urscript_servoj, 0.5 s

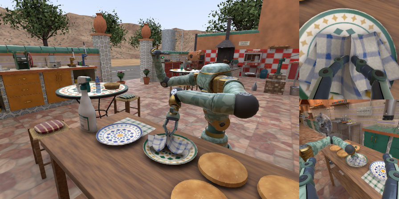R joints 78 33 -10 100 -55 81 -109, 367 -92 1172, -8 99 -7, 100 8 2, 83, tips 0 -50 96, 0 49 97. L joints 93 75 -87 126 -129 103 19, 386 345 864, 29 56 -78, 89 -46 0, 0, tips 0 8 98, 0 -3 99. Torso joints 249. Camera 509 889 1167, -8 -96 -28, -100 8 0
servoj([1.3667, 0.5709, -0.1738, 1.7540, -0.9686, 1.4191, -1.8974]) # right
rq_move(0) # right
set_thumb([0.000, -0.050, 0.096]) # right
set_index([0.000, 0.049, 0.097]) # right
servoj([1.6236, 1.3156, -1.5132, 2.1954, -2.2550, 1.8058, 0.3330]) # left
rq_move(255) # left
set_thumb([0.000, 0.008, 0.098]) # left
set_index([0.000, -0.003, 0.099]) # left
set_torso([0.249])

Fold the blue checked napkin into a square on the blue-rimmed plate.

servoj([1.3641, 0.5708, -0.1732, 1.7544, -0.9686, 1.4191, -1.8985]) # right
servoj([1.6182, 1.3230, -1.5145, 2.1392, -2.2726, 1.7459, 0.2646]) # left
set_thumb([0.000, -0.009, 0.089]) # left
set_index([0.000, 0.022, 0.083]) # left
